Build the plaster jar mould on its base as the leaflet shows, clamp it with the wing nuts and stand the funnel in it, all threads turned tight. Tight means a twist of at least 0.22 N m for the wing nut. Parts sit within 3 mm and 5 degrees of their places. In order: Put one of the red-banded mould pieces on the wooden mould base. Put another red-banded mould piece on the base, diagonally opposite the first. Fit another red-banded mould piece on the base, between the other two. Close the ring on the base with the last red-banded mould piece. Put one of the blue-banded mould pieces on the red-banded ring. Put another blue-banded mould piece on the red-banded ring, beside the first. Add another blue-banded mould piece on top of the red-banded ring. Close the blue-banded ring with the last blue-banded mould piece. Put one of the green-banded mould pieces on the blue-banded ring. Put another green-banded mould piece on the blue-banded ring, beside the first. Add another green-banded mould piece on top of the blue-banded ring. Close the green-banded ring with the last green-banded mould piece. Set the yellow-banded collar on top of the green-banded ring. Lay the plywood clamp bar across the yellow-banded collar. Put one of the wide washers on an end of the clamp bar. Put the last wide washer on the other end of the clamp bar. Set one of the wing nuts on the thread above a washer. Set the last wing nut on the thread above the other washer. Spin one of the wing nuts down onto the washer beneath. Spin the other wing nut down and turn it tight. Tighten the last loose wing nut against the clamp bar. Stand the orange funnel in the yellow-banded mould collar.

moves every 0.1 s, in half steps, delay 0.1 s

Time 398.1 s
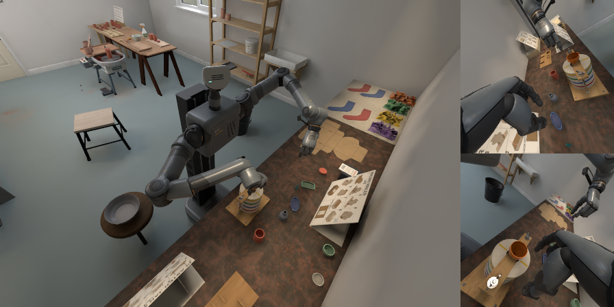C546 R536703385500600500567500574048t516502624i527590625m506543575r487540567e436658352 L605688439500600500534500594012t517473623i525434625m506456575r487460566e581626540

R494490379500538500500
R493498393500530500500
R496512419500520500500
R497522442498512499500
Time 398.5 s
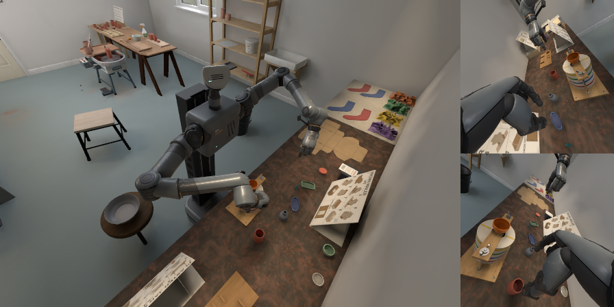C546 R534702360500600501585500553048t516502624i527590625m506543575r487540567e427652354 L605688439500600500534500594012t517473623i525434625m506456575r487460566e581625540

R499528468
R500528487
R499518497
R500506500500500500500
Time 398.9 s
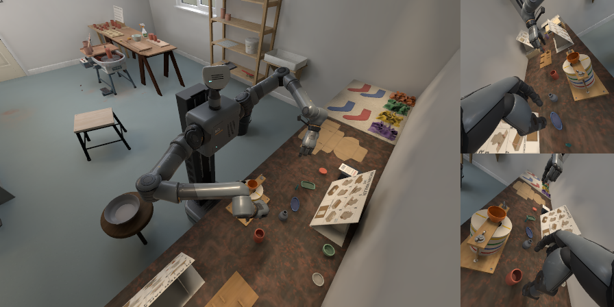C546 R534707354500600500587500550048t516502624i527590625m506543575r487540567e427654354 L605688439500600500534500594012t517473623i525434625m506456575r487460566e581625540

hold
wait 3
R499498502
hold
hold
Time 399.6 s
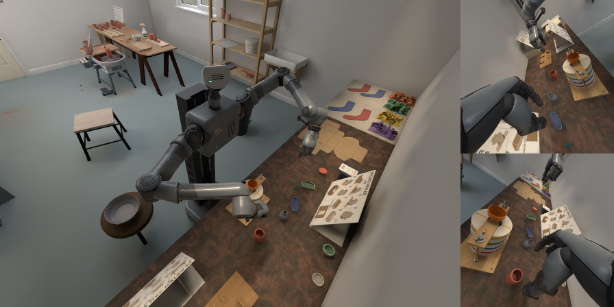C546 R534708354500600500587500550048t516502624i527590625m506543575r487540567e427654354 L605688439500600500534500594012t517473623i525434625m506456575r487460566e581625540

hold
hold
hold
hold
